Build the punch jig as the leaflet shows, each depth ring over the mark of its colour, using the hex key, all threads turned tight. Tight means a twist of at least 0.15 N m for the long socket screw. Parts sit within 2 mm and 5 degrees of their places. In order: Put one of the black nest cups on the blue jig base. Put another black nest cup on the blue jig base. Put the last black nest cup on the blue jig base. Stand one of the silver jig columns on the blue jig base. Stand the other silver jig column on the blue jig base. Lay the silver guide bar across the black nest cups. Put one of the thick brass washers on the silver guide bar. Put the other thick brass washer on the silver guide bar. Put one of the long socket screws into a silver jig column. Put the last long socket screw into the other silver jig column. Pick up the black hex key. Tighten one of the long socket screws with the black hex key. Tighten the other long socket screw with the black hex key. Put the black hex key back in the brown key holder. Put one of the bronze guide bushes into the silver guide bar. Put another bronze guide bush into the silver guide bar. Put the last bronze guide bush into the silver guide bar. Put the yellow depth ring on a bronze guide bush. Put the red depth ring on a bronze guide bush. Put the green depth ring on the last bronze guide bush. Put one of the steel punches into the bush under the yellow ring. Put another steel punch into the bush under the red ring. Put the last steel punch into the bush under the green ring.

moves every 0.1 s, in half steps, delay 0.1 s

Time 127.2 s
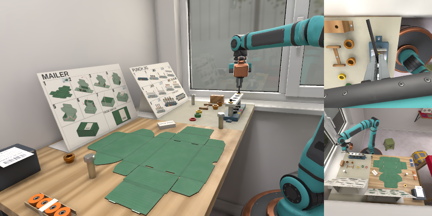C516 R604556524499600500596501471005

R503498497502532499500
R505498496500546500500
R507498495500552500500
R507498495498554501500
R506498495500556500500
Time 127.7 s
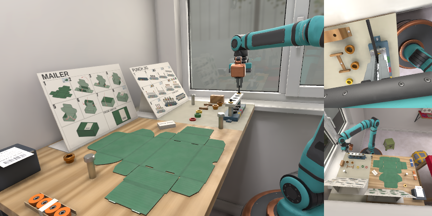C516 R604556523500600500587500451005

R507498496500556500500
R507498495500556500500
R506498495500556500500
R504498496500554500500
R504498496499540501500
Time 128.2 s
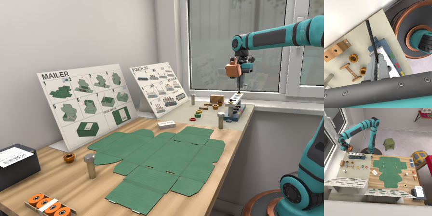C516 R605556523500600501565500424005

hold
R501498498499512502500
hold
hold
hold
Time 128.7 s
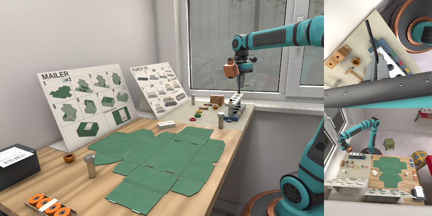C516 R605556522500600500554500416005

hold
hold
hold
R502498501499492502500
R502498501499482502500
R502498501499482502500
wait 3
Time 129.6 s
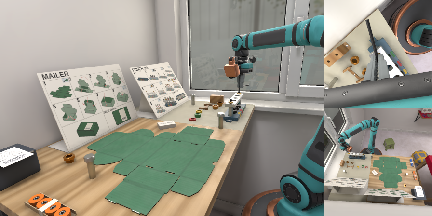C516 R605556522500600499560500420005

hold
R501486498
R498476496
R490464480503500500500
R477456458
R458466423503504500500
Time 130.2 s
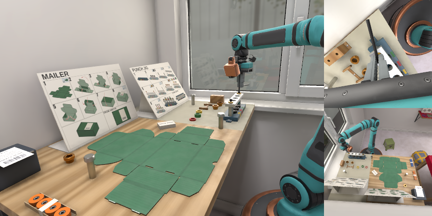C516 R605554522501600500560500420005

R443478397502506497500
R431484376502508497500
R427486367502508497500
R426488363501508498500
R426488365501508498500
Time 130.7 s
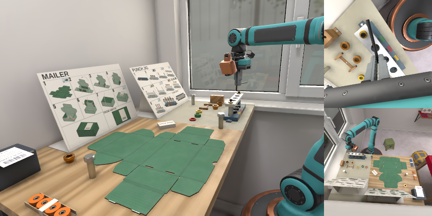C516 R594549504503600502558500418005

R431490370501508498500
R435494382501508498500
R450506408
R466518438
R482522465499502502500
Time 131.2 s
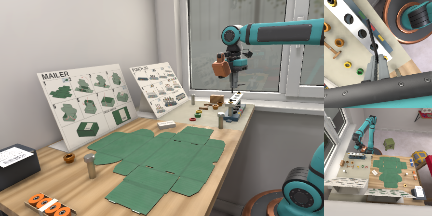C516 R581548481505600504553501415005

hold
hold
hold
hold
R502504501499486502500
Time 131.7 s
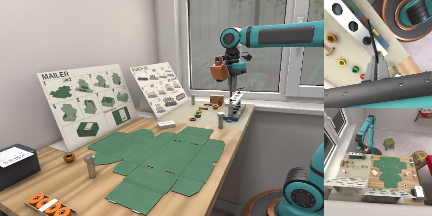C516 R579551477504600504553501415005

R502510501495476504500
R502512501495476504500
R502510501
R502508501
R500506500500496500500
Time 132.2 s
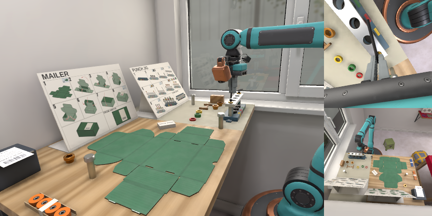C516 R579552477502600502562500421005

R500506500500496500500
R500504500500494500500
R500502500500500500500
R501502498500506500500
R501500498500504500500
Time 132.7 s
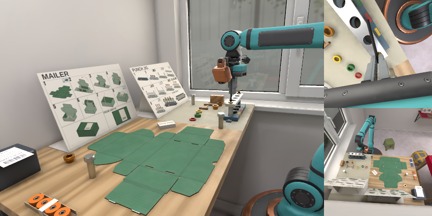C516 R579553477502600502563500423005

R501502498500498500500
R501502498500498500500
R503502500500504500500
R503502500500502500500
R502500501500496500500
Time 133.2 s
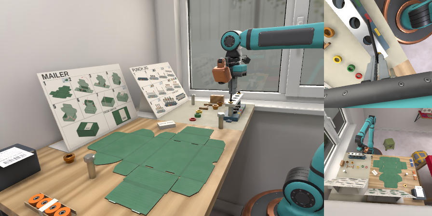C516 R579554477502600502562500421005

R500498500500498500500
R500498500500504500500
R501500498500506500500
R501502498500502500500
R501502498502498501500
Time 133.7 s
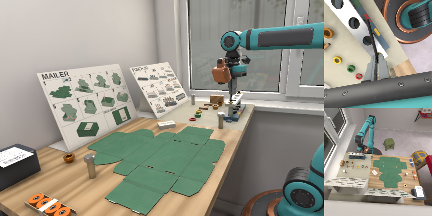C516 R579554477503600502561500421005

hold
hold
hold
R501500498500500500515
hold
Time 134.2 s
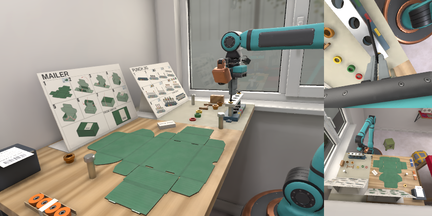C516 R579554477502600502562501422005

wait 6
R502498501
hold
hold
hold
R500482500
R500468503
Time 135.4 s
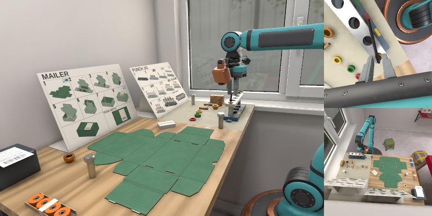C516 R579554477502600502562500422020

R501460518499500502500
R502466540498500503500
R501488554496500505500
R501512557496500505480
R502534542
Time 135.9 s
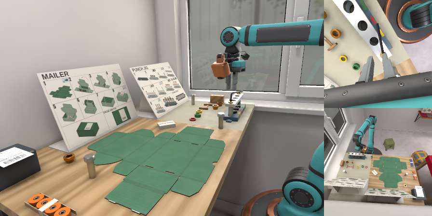C516 R579549483501600501562500422020

R503542525
R503534510
hold
hold
hold
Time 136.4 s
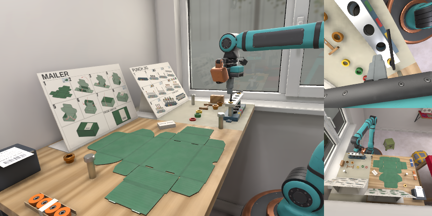C516 R579555487500600500562500422000

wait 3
R515500494500498500500
R527500488500496500500
R543500475500492500500
R551498459500490500500
R546498437500488500500
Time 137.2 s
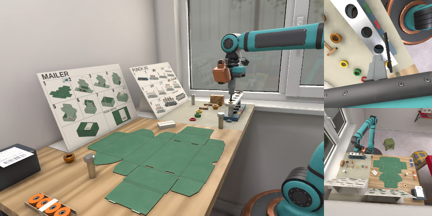C516 R582556486500600500563500423000

R534498419500488500500
R506498407500486500500
R479498406500486500500
R447498421499484499500
R424500443497484500500
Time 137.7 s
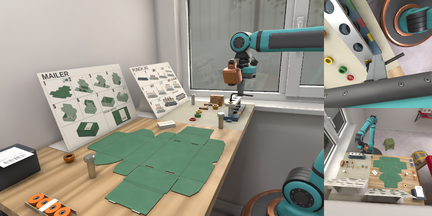C516 R586556472500600501569501428000

R408500476497484500500
R405500508499486501500
R415500540499486501500
R431500566499486501500
R461500586498484501500
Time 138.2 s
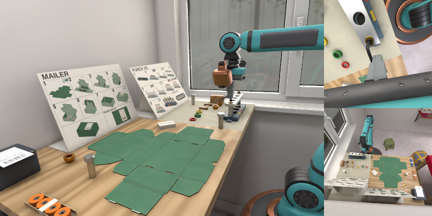C516 R571556467500600500576500435000

R492500594500484500500
R531500591500484500500
R559498575501486502500
R584498548503486500500
R596498519503486501500
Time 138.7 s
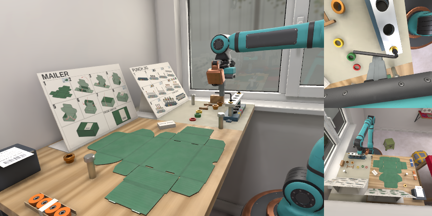C516 R569556483500600499582500443000

R597498483502486499500
R587498454502486499500
R563498426502486499500
R535498410502484499500
R502500405500484500500
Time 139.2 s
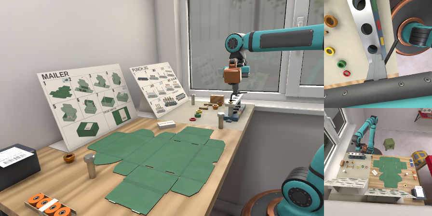C516 R586556481499600500587501451000

R470500410499484498500
R440500430497486499500
R417500453497486499500
R406500488498486501500
R405500518498484501500
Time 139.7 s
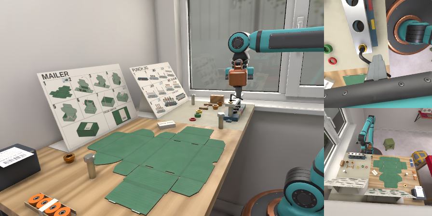C516 R581556466500600500592500460000

R419500551498484501500
R441500575498484501500
R474500591501486502500
R507498595501486502500
R542498583501486502500
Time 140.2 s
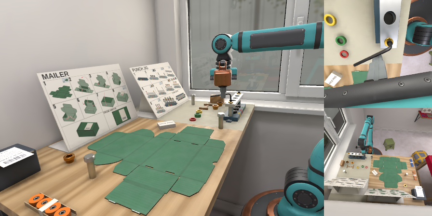C516 R566556474500600499595500469000

R568498567502486499500
R588498537502484499500
R597498507502484499500
R592498473502484500500
R580498444502486500500
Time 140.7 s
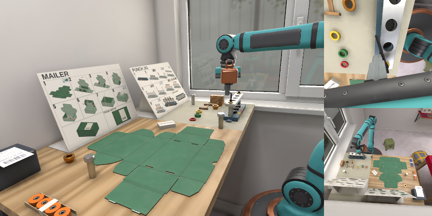C516 R577556486499600499598500479000

R554498420502486500500
R524498406500486500500
R489500407500486498500
R458500415500486498500
R432500438498484498500
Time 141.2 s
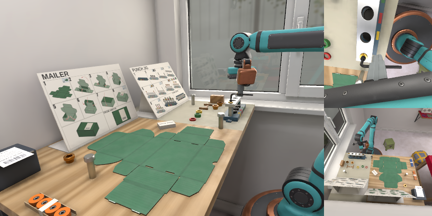C516 R587556475499600500599501487000

R412500463498484500500
R405500498498484500500
R408500530498486502500
R426500561498486502500
R450500581498486502500
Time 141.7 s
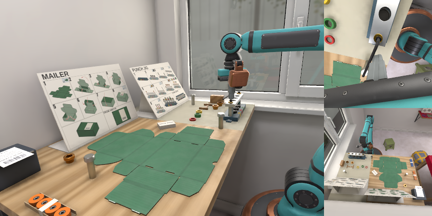C516 R572556467501600500600499498000

R486500592500484500500
R519500592500484500500
R551498580502484500500
R577498559502486500500
R592498527502486500500
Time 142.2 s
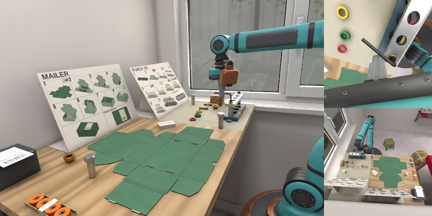C516 R569557483500600499600500508000

R599498496502486500500
R589498460502486500500
R574498433502486500500
R544498414500486498500
R512498405500484498500
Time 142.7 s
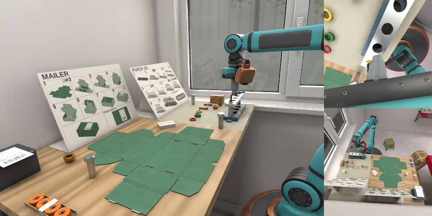C516 R585557482499600500598501517000

R477498410500484498500
R447500421500484500500
R424500447498486500500
R407500476498486501500
R406500511
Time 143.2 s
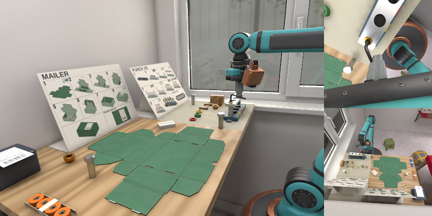C516 R582557466500600501596500527000

R413500541
R437500568
R462500585
R491500587
R513500578
